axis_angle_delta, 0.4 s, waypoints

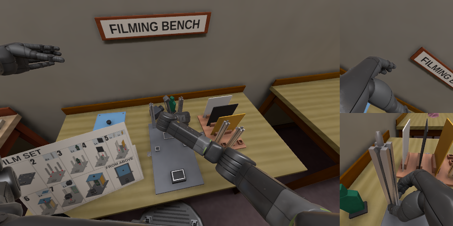R 573 -17 89, 62 15 -77, 22 -98 -2, 16, tips 15 29 124, 24 59 126, 7 60 125, -10 42 56, -22 42 51. L 455 387 495, 59 -73 -34, -74 -66 12, 96, tips 15 12 123, 21 -106 124, 4 -106 125, -13 -107 122, -28 -104 102. Base. Head 4 49. Camera 70 9 690, 65 4 -76, 7 -100 0

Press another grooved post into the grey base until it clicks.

right position: 0.0 0.0 -0.8; rotation: -0.65 -0.47 0.60 0.3; gripper: 0.1; thumb: 0.2 1.4 -0.4; index: -0.2 -0.8 -0.2; middle: 0.0 -0.5 -0.2; ring: 0.0 -0.1 0.1; little: 0.1 -0.1 0.1
left position: 0.0 -0.1 0.0; rotation: 0.51 -0.76 0.41 0.1
base: 0.0 0.0 0.0
